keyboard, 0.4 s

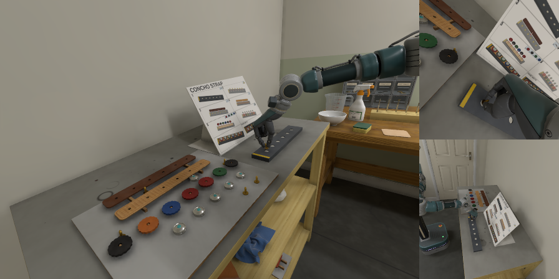R 188 308 672, 12 99 -11, -75 17 65, 0, tips 15 38 124, 16 56 125, 6 44 66, -10 41 59, -21 40 54. Base. Camera 352, -3 37 93, 100 9 0

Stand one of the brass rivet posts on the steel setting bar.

> f4
